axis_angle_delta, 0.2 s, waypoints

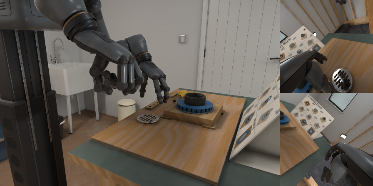R 482 -204 204, 1 0 -100, 99 16 1, 9, tips 17 29 107, 25 64 109, 6 44 75, -13 40 67. L 433 120 107, 3 -2 -100, -92 40 -3, 95, tips 16 9 123, 29 -103 125, 6 -103 125, -13 -40 67. Base. Camera 690 -535 319, -41 87 -27, 91 42 0

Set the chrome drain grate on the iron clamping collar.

right position: 0.0 0.0 0.0; rotation: 0.23 0.00 -0.97 0.3; gripper: 1.0; thumb: 0.0 0.0 0.0; index: 0.0 0.1 0.0; middle: 0.0 0.0 0.0; ring: 0.0 0.0 0.0
left position: -0.9 -0.7 -3.2; rotation: 0.16 -0.22 0.96 1.9; gripper: 9.6; thumb: 0.0 0.0 0.0; index: 0.0 0.0 0.0; middle: 0.0 0.0 0.0; ring: 0.0 -0.1 0.0
base: 0.0 0.0 0.0
